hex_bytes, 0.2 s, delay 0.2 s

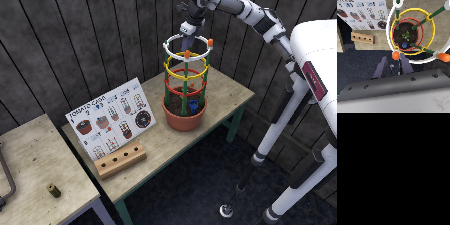R 77 538 866, -16 98 11, 59 1 81, 35. Base. Camera 1153, 0 74 67, 100 0 0

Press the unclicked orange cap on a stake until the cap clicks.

7FD8017FE80C7F47F4FF6800800800
